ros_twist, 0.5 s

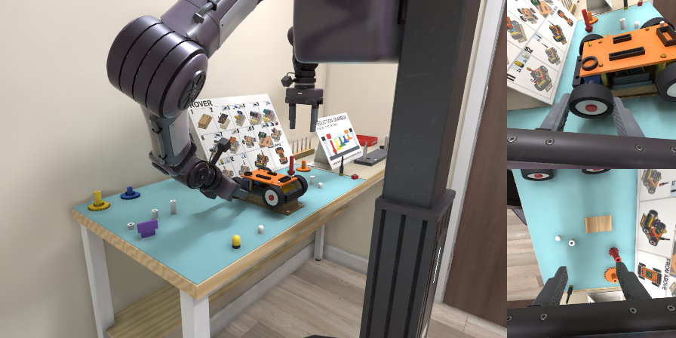R 298 -219 184, 0 0 -100, 100 -1 0, 66. L 322 76 52, 17 -87 -47, -94 0 -34, 55. Base. Camera -258 697 364, 61 -74 -29, -77 -64 1

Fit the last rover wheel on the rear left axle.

right_twist: {linear: {x: 0.000, y: 0.000, z: 0.000}, angular: {x: 0.00, y: 0.00, z: 0.00}}
right_gripper: {position: 0.067}
left_twist: {linear: {x: 0.001, y: -0.024, z: -0.002}, angular: {x: 0.00, y: 0.00, z: 0.00}}
left_gripper: {position: 0.046}
cmd_vel: {linear: {x: 0.000, y: 0.000}, angular: {z: 0.000}}
